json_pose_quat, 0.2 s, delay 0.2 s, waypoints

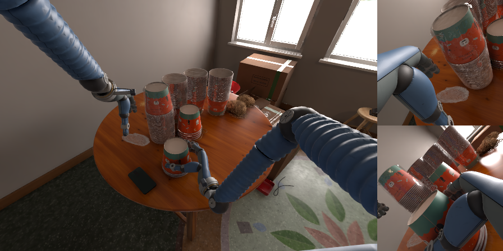R 681 5 847, 54 83 -15, 84 -53 8, 133, tips 27 -4 198, 37 154 200, 7 156 199, -22 156 193. L 794 239 1004, 0 0 -100, -100 0 0, 154, tips 26 17 196, 37 -167 198, 7 -168 200, -22 -169 194. Head -5 39. Camera 108 -6 1516, 77 -6 -64, -8 -100 0
{"right": {"position": [0.681, 0.005, 0.847], "rotation": [0.285, -0.651, -0.389, -0.585], "gripper": 0.133, "thumb": [0.027, -0.004, 0.198], "index": [0.037, 0.154, 0.200], "middle": [0.007, 0.156, 0.199], "ring": [-0.022, 0.156, 0.193]}, "left": {"position": [0.794, 0.239, 1.004], "rotation": [0.001, 0.707, -0.707, -0.001], "gripper": 0.154, "thumb": [0.026, 0.017, 0.196], "index": [0.037, -0.167, 0.198], "middle": [0.007, -0.168, 0.200], "ring": [-0.022, -0.169, 0.194]}, "head": [-0.079, 0.685]}

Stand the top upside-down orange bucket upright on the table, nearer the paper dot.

{"right": {"position": [0.681, 0.005, 0.878], "rotation": [0.284, -0.652, -0.392, -0.584], "gripper": 0.119, "thumb": [0.027, 0.001, 0.199], "index": [0.037, 0.153, 0.201], "middle": [0.007, 0.154, 0.199], "ring": [-0.022, 0.155, 0.194]}, "left": {"position": [0.794, 0.240, 1.004], "rotation": [0.000, 0.707, -0.707, -0.001]}, "head": [-0.090, 0.684]}
